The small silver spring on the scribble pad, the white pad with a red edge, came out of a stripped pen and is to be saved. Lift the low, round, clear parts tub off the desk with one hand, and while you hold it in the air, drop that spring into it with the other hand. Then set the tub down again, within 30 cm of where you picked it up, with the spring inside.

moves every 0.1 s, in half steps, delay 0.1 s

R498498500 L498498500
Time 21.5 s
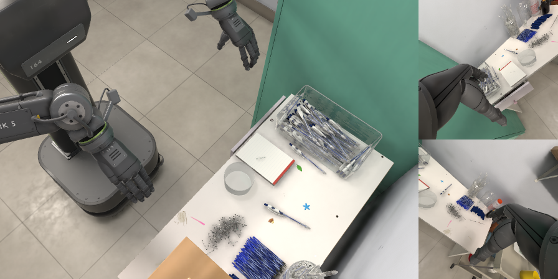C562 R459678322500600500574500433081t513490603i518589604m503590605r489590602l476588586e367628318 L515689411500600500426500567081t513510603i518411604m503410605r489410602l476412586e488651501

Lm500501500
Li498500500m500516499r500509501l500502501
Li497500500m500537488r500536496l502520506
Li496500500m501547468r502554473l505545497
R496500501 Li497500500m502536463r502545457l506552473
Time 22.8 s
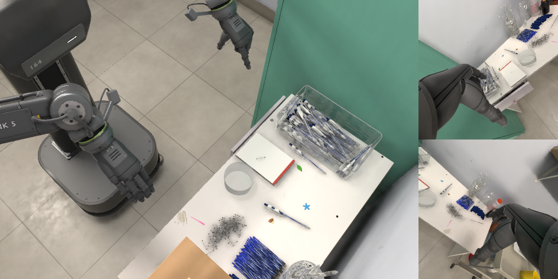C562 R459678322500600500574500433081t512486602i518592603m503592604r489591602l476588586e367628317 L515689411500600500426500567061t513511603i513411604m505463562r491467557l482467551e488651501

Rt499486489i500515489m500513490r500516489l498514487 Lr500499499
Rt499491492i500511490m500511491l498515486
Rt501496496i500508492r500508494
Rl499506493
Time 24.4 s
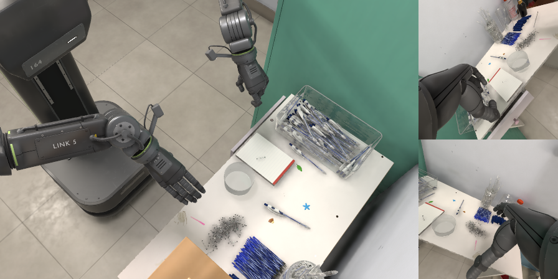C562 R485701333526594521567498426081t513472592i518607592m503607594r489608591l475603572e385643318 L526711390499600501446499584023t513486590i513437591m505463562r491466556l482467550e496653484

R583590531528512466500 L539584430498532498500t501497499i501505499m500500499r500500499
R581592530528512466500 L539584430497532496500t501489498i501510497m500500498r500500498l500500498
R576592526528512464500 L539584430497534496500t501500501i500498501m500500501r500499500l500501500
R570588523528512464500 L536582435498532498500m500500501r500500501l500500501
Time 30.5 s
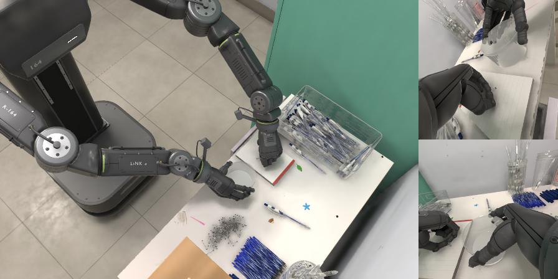C562 R521745348565564542554500416081t513487602i518588604m503582605r489581602l477579590e409693344 L540754367500600500482500598000t514468591i516456592m505463562r492466555l482467550e493684444

Rt497509502i499494502 Lt501496498i501505497r500500497l501500498
Li501505498m500500497l501500498
hold
Lm500500497r500500498l500500498
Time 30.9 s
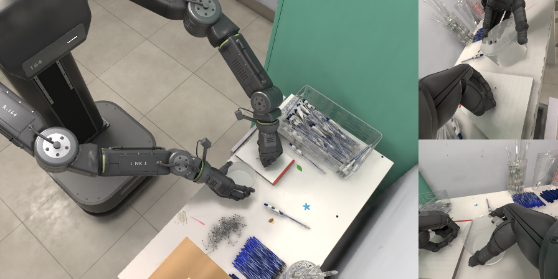C562 R521745348565564542554500416081t514487602i518590604m503583605r489580602l477579590e409693344 L540755367500600500483500598000t515469590i516456591m505463559r492466553l483467548e493685444

Rt497507501i499490503r501496501
R498496500 L496496501
R498490500 L496488501m500500498r500499498l500499498
R496482501 L496478501
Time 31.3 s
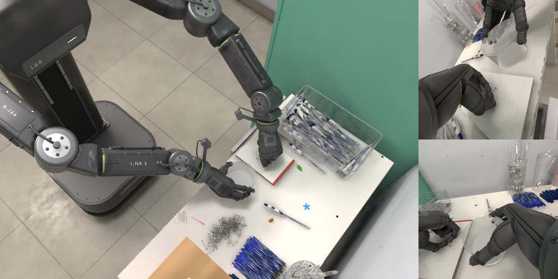C562 R521745347565564542554500416081t513489602i518590604m503582605r489580602l477579590e409693344 L540754367500600500482500598000t515469591i516457592m505463556r492466551l482467546e493684444

R496472501 L496466501
R496464503 L494450501498498502500
R498458502 L494428497497496508500m500499499r500499499l500499500
R498452502 L493408493494494519500
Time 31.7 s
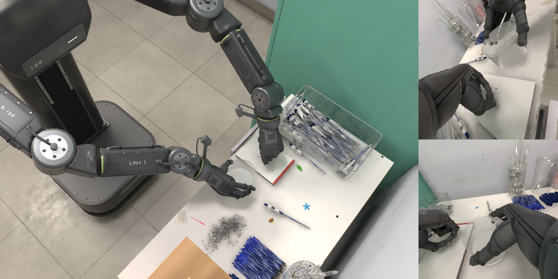C562 R522741348565564542554500416081t513489602i518589604m503582605r489580602l477579590e409691342 L540749367500600500482500598000t515469591i516457592m505463554r492465549l482466544e495682446

R501446504 L490390485491490527500
R501444506 L485384480491488536500
R503450508e509464493 L478390471489486540500e501462480
R506458511500498502500e510466499 L471408465489486542500
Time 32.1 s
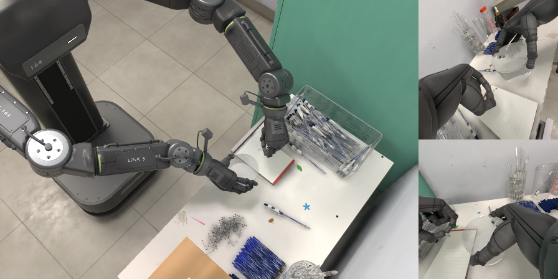C562 R522732348565564542554500416081t513489602i518589604m503582605r489580602l477579590e409687339 L538732364484599495476501597000t515469591i516457592m505462554r492465549l482465544e496675448

R508470513e513474506 L465432460489486542500
R508480513 L461456461489486540500
L459480463489486538500
L461500467490488530500
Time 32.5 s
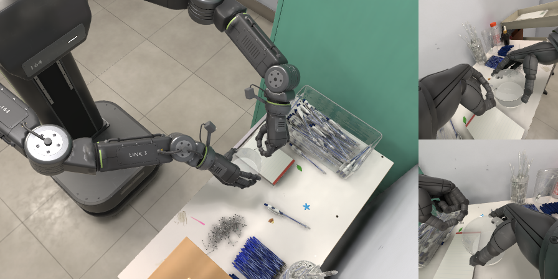C562 R524728350564564542555501416081t513489602i518589604m503582605r489580602l477579590e410682339 L532721357463592487468501595000t515469591i516457592m505462554r492465549l482465544e496672443

L464514472494492519500
L467520478
hold
hold
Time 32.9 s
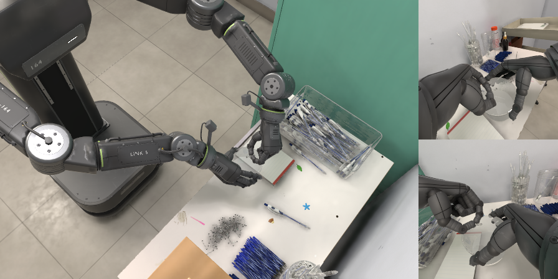C562 R524728350564564542555501416081t513489602i518589604m503582605r489580602l477579590e411682339 L526723353454587482464500593000t515469591i516457592m505462554r492465549l482465544e495674441

hold
L496498501
hold
Lt500496498
L496498501t500498499i500502499
Lt500501500i500499500
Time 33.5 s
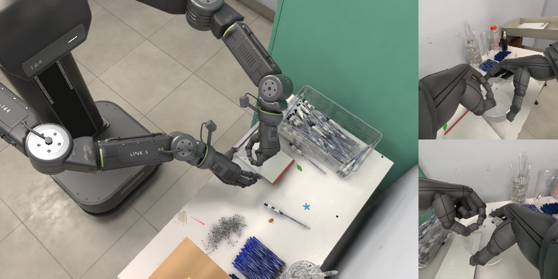C562 R524728350564564542555501416081t513489602i518589604m503582605r489580602l477579590e411682339 L526723352453587482464500593000t515469591i516457592m505462554r492465549l482465544e495675441

hold
Lt500502500i500498500
Rm501491500r501498500 Lt500505500i499493500m500501502r500500502l500500501
Lt500505500i499491500m500501505r500500503
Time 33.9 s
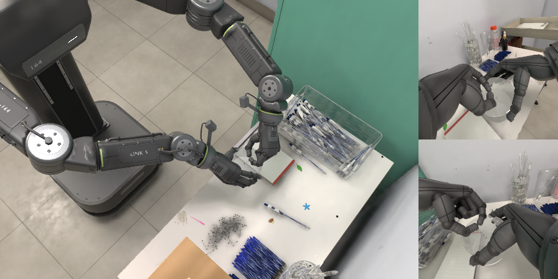C562 R524728350564564542555501416081t513489602i518589604m503582605r489580602l477579590e411682339 L526723352453587482464500593000t515470591i516456592m505462554r492465549l482465544e495675441

Lt500503500i499493500m500501506l501502503
Lm500500505r500500503
Lm500500504l500500503
Ll500500502
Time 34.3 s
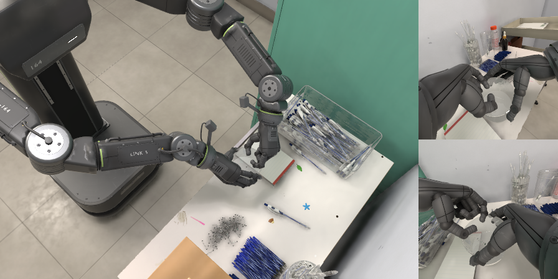C562 R524728350564564542555501416081t513489602i518589604m503582605r490581602l477579590e411682339 L526723352453587482464500593006t515474591i515447592m505463559r492465552l482467547e495675441

Lr500500502
Lm500500501l500500501
Ll500500501
Lr500501501
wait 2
R489514493500502498500 L505484509t499504500i499496500l500501501
R482530486 L517468520t499510501i499490500
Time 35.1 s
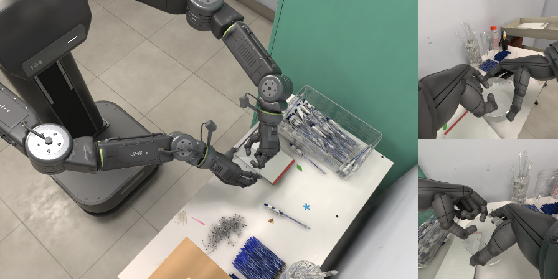C562 R524728350564564542555501416081t513489602i518589604m503582605r490581602l477579590e411682339 L526723352453587482464500593006t515474591i515447592m505464562r492466555l482467549e495675441

R482556482 L529452539t498513500i498486500
R484572486 L538444558t498511500
R489572491500500498500 L540446573i499494499
R492562497 L539454582
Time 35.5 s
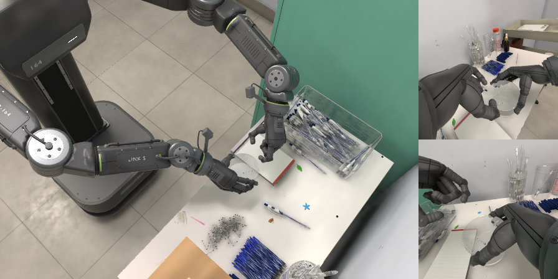C562 R522735348565564542554500416081t513489602i518589604m503582605r490581602l477579590e409687340 L530717357454587482464500593024t513486591i513434592m505464562r492466555l482468550e496672444

R494544499 L530468573e508484545
R496530501 L520478558e506488531
R496516499 L511488535e502492516
L502494518t501501499
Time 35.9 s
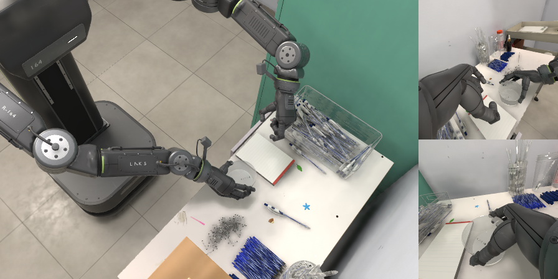C562 R522744348565563542555500416081t513489602i518589604m503582605r490581602l477579590e409693343 L536711369454587482464500593028t512488591i513432591m505464562r492466555l482468550e498669453

hold
hold
hold
Rt499505501i499493502m500494500
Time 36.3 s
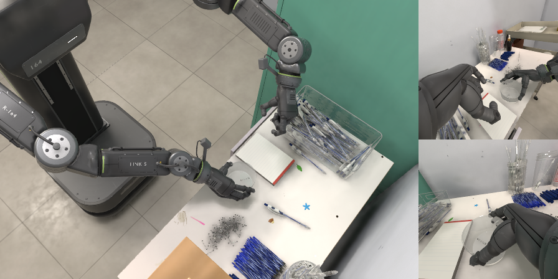C562 R521745347565563542554500416081t513489602i518589604m504582605r490581602l477579590e409694344 L537711371454587482464500593028t513489590i513432591m505464562r492466555l482468550e498669455

Rt500502500i500498501m500498500r500499500
Rt500499500i500501500m500501500r500501500
Rt499498499i500502499m500501500r500501500l500501499
Rt499498499i500501499m500502500r500502500l500502499
